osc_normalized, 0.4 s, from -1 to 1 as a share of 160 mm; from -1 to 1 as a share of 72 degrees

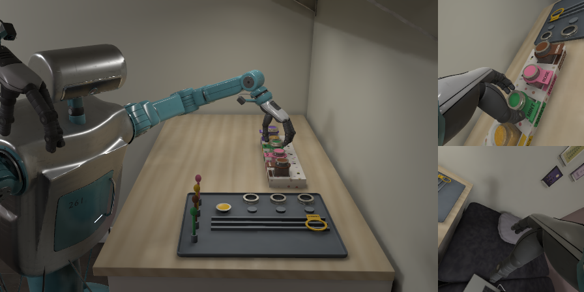R 444 -314 360, 0 0 -100, 100 0 0, 96, tips 15 -12 123, 21 106 124, 4 106 125. L 525 560 84, -1 0 -100, -100 1 1, 53, tips 15 -13 124, 24 -80 125, 7 -81 125. Base. Camera 984 -692 566, -45 82 -36, 88 48 0

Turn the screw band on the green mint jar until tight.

[0.000, 0.000, 0.000, 0.000, 0.000, 0.000, -1.00, 0.000, 0.000, 0.000, 0.000, 0.000, 0.000, 0.000, 0.000, 0.000, 0.002, -0.002, 0.004, 0.006, 0.000, 0.623, -0.10, 0.000, 0.000, 0.000, 0.000, 0.000, 0.000, 0.000, 0.000, 0.000, 0.000, 0.000, 0.000]
